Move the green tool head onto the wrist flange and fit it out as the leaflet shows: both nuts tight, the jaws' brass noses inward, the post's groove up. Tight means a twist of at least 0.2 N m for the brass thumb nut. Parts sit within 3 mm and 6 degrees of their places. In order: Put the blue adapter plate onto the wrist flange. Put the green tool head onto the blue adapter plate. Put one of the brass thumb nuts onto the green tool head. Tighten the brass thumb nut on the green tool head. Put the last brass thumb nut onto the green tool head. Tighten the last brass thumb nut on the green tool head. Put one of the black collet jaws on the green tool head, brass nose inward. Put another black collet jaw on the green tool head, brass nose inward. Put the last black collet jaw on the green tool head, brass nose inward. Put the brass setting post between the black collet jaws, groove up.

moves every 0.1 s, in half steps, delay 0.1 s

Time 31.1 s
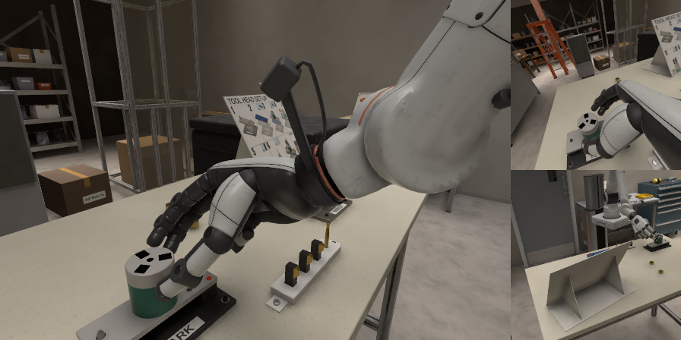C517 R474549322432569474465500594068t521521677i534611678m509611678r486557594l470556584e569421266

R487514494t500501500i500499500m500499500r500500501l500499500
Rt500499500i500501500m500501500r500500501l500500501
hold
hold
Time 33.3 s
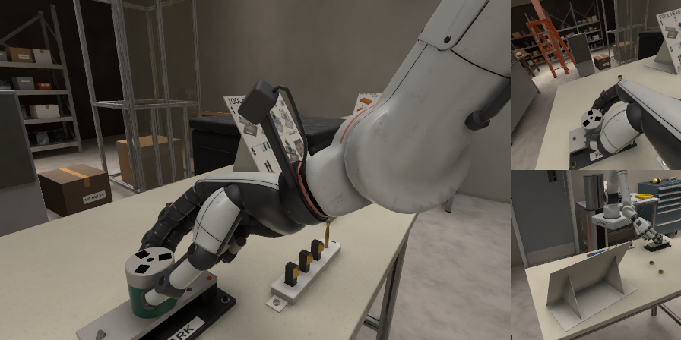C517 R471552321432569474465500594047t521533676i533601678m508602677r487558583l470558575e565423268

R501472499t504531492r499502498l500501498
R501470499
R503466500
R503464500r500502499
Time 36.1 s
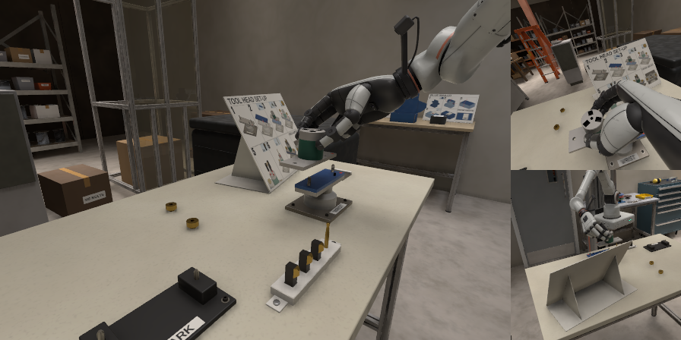C517 R534525400433569474464501593047t521533676i533601678m508601677r486561580l469559572e592435297

R535526542
R517528520
R504514504
R501500499
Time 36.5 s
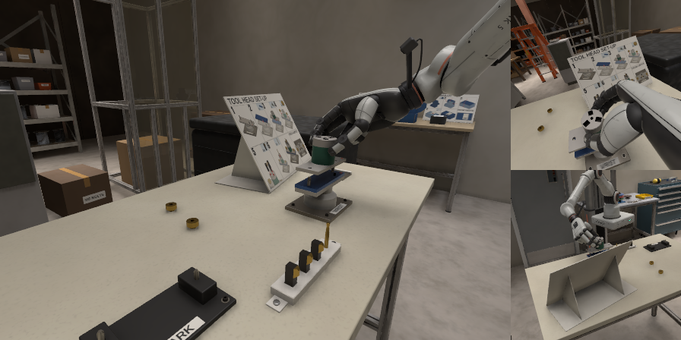C517 R543532411433569473464501593047t521533676i533601678m508601677r486561580l469559572e595444306

hold
hold
hold
hold
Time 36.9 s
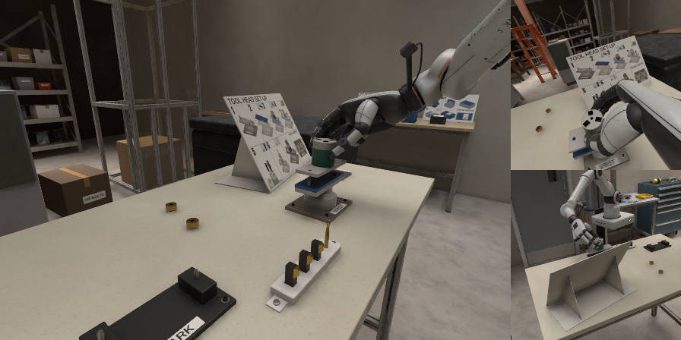C517 R543533411433570475465501594047t521533676i533601678m508601677r486561580l469559572e595444306

hold
R498496496
hold
R501494496
R503494497
hold
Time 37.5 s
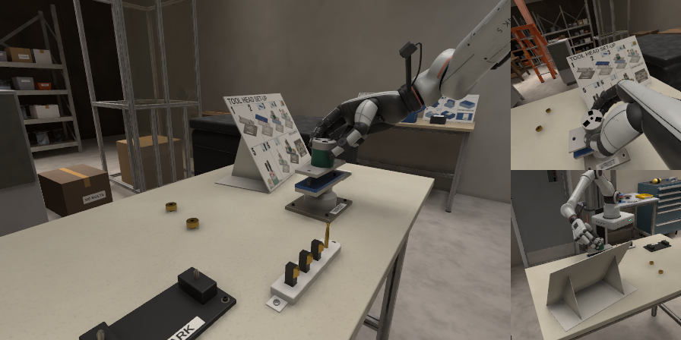C517 R543533411433570475465501594047t521533676i533601678m508601677r486561580l469559572e595444306

R501498499
R500502497500498497500
R500504497
R500504497
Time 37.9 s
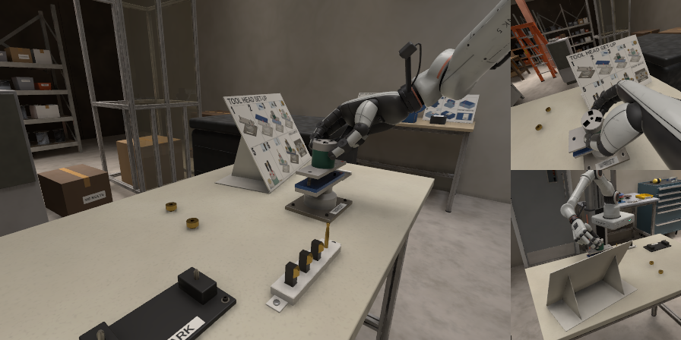C517 R543534410434570474464501593047t521533676i533601678m508601677r486561580l469559572e595444306

R501506499t505531492
R501506499
R501506499
R501504499
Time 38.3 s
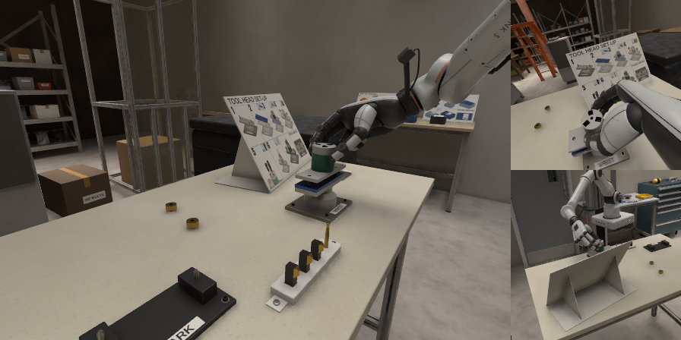C517 R543536411434570474464501593047t521533676i533601678m508601677r486561580l469559572e595445307

R500504497
R500504497
R500506497
R501508499
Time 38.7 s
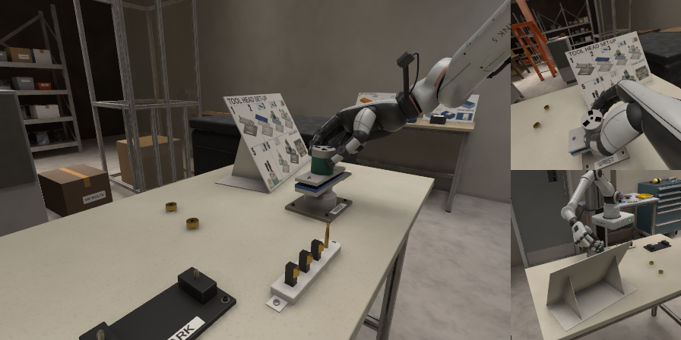C517 R543538411434570474464501593047t521533676i533601678m508601677r486561580l469559572e595446307

R501506499
R501506499
R501504496
hold
